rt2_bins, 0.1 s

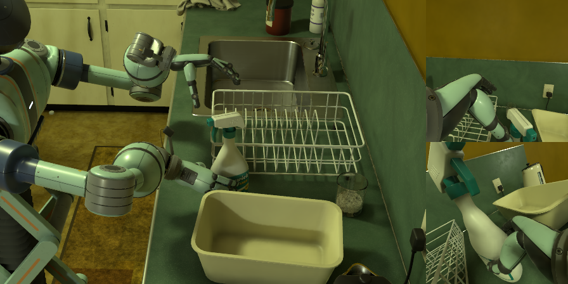R 613 -31 74, 65 55 -53, 66 -75 4, 53, tips 14 14 124, 20 84 126, 3 81 125, -13 77 121. L 586 27 303, 54 -49 -68, -84 -39 -38, 96, tips 15 12 123, 21 -106 124, 4 -106 125, -13 -107 121. Camera 605 -1385 1097, -2 83 -56, 100 3 1

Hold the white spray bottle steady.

0 128 128 128 128 128 128 114 129 128 128 128 129 128 128 128 128 128 128 128 128 128 128 128 128 128 0 128 128 128 128 128 128 128 128 128 128 128 128
